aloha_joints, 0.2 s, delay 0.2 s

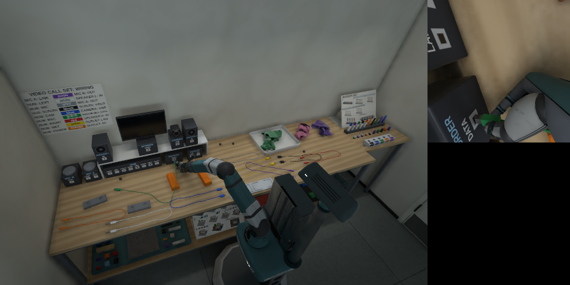R joints 66 45 86 0 171, 359 -697 41, 49 -87 -7, -14 1 -99, 1, tips 15 35 124, 16 57 125, 7 45 62. Torso joints 475. Base. Camera 534 499 1282, -28 -70 -66, -94 34 3
[1.152, 0.783, 1.501, 0.001, 2.990, 0.01, 0.015, 0.035, 0.124, 0.016, 0.057, 0.125, 0.007, 0.045, 0.062, 0.475, 0.000, 0.000, 0.000]

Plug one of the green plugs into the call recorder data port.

[1.153, 0.793, 1.485, 0.008, 2.990, 0.00, 0.017, 0.052, 0.118, 0.019, 0.041, 0.119, 0.007, 0.045, 0.062, 0.475, 0.000, 0.000, 0.000]
